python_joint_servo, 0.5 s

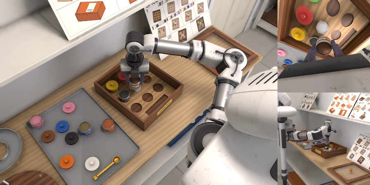R joints 74 99 -77 113 -76 98 -94, 661 -118 122, 0 1 -100, -71 -71 -1, 48. Torso joints 561. Base. Camera 205 351 967, 39 -42 -82, -73 -68 1
arm.servo_j([1.286, 1.729, -1.343, 1.973, -1.320, 1.709, -1.633])
arm.gripper.move(0.048)
torso.move(0.561)
base.move(0.000, 0.000, 0.000)

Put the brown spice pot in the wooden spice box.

arm.servo_j([1.354, 1.702, -1.375, 1.779, -1.393, 1.729, -1.905])
arm.gripper.move(0.038)
